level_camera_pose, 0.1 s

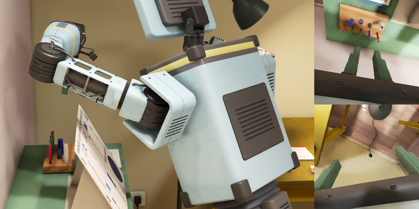R 163 588 2184, 1 100 0, -66 0 -75, 110. L -316 474 1744, -15 99 -3, 14 -1 -99, 26. Base. Camera 762, 1 29 96, 100 -3 0
R541647796501600500434500425110 L421618686485599497514499401026 B500500500

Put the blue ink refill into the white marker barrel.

L413629683480598493532499405026
